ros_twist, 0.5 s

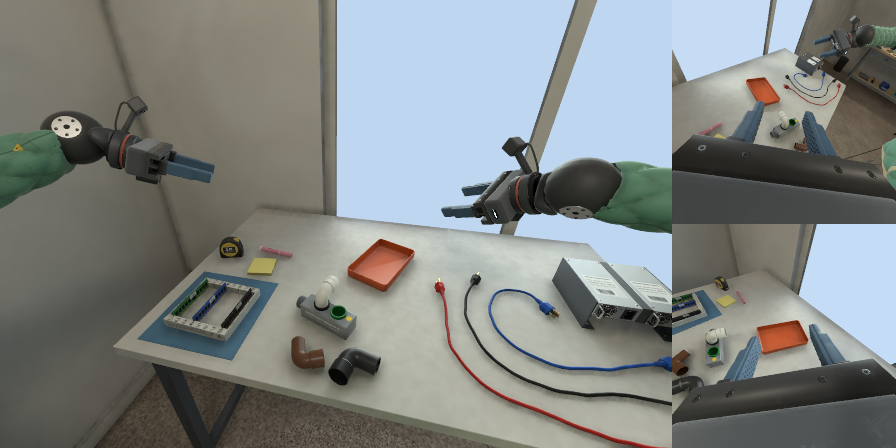R 728 -154 322, 67 59 -44, 73 -60 31, 68. L 654 355 383, 37 -85 -37, -90 -42 7, 54. Camera 149 16 574, 86 13 -49, 15 -99 0

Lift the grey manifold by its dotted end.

right_twist: {linear: {x: -0.092, y: 0.141, z: -0.147}, angular: {x: -0.31, y: 0.48, z: 0.11}}
right_gripper: {position: 0.068}
left_twist: {linear: {x: 0.051, y: -0.121, z: -0.054}, angular: {x: 0.17, y: 0.68, z: -0.01}}
left_gripper: {position: 0.054}
